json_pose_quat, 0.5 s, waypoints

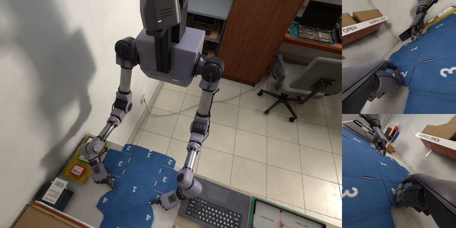R 594 -170 812, 18 20 -96, 64 72 26, 0, tips 32 78 94, 27 111 121, 5 40 64, -11 37 59, -27 36 55. L 593 170 810, 18 -20 -96, -63 73 -26, 0, tips 33 -78 94, 27 -111 121, 5 -40 64, -11 -37 59, -27 -36 55. Base. Camera 722 242 1921, -52 -17 -84, -33 94 1
{"right": {"position": [0.594, -0.170, 0.812], "rotation": [0.049, 0.350, 0.927, 0.124], "gripper": 0.000, "thumb": [0.032, 0.078, 0.094], "index": [0.027, 0.111, 0.121], "middle": [0.005, 0.040, 0.064], "ring": [-0.011, 0.037, 0.059], "little": [-0.027, 0.036, 0.055]}, "left": {"position": [0.593, 0.170, 0.810], "rotation": [0.048, -0.348, 0.928, -0.124], "gripper": 0.000, "thumb": [0.033, -0.078, 0.094], "index": [0.027, -0.111, 0.121], "middle": [0.005, -0.040, 0.064], "ring": [-0.011, -0.037, 0.059], "little": [-0.027, -0.036, 0.055]}, "base": [0.000, 0.000, 0.000]}

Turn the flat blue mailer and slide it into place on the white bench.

{"right": {"position": [0.591, -0.169, 0.809], "rotation": [0.046, 0.347, 0.929, 0.119], "thumb": [0.033, 0.078, 0.095], "index": [0.027, 0.108, 0.122], "ring": [-0.012, 0.037, 0.059]}, "left": {"position": [0.590, 0.169, 0.807], "rotation": [0.046, -0.345, 0.930, -0.120], "thumb": [0.033, -0.078, 0.095], "index": [0.027, -0.108, 0.122], "middle": [0.005, -0.041, 0.064], "ring": [-0.011, -0.038, 0.058]}, "base": [-0.021, 0.007, -0.009]}
